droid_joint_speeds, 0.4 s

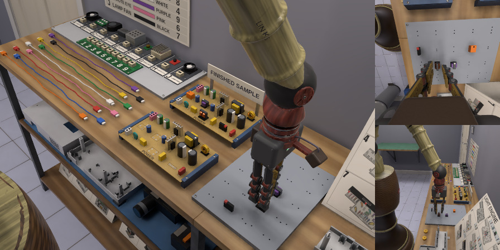R joints 30 29 36 83 0 32 -114, 540 -296 49, 0 0 -100, 99 -11 0, 26. Torso joints 261. Camera 45 -475 668, 60 46 -65, 62 -78 1

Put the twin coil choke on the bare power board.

[0.00, 0.09, 0.02, -0.05, 0.00, -0.06, 0.00, 1.00, 0.000]
